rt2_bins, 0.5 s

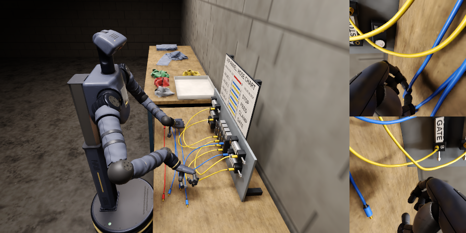R 464 -394 108, 13 -64 -76, 98 20 0, 11, tips 18 28 107, 17 65 108, 7 43 74, -10 40 66, -21 39 60. L 463 245 30, -1 68 -73, -100 -1 0, 2, tips 16 -34 107, 18 -58 109, 6 -45 63, -10 -43 56, -22 -42 50. Base. Camera 320 -1067 989, 7 84 -54, 100 -7 1

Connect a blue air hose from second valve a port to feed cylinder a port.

0 118 121 86 131 126 85 226 128 128 128 128 128 128 128 128 128 128 128 128 128 128 128 128 128 128 128 128 128 254 128 128 128 128 128 128 128 128 128 128 128 128 128 128 128 128 128 128
